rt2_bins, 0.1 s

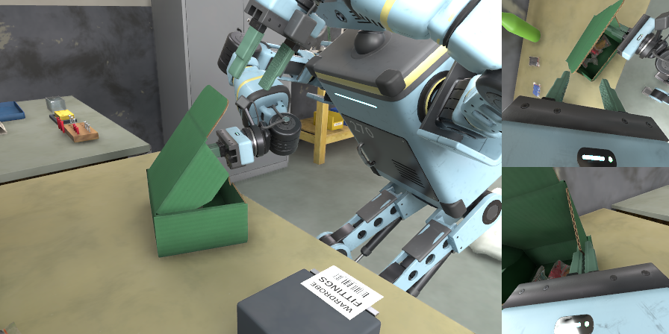R 622 57 874, 99 -6 -13, -6 -100 1, 2. L 549 226 1055, 46 -22 -86, -86 -34 -38, 57. Base. Camera 766 787 1143, -33 -87 -37, -93 36 0

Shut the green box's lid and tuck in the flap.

0 128 128 128 128 128 128 255 134 120 133 138 134 119 124 128 128 128
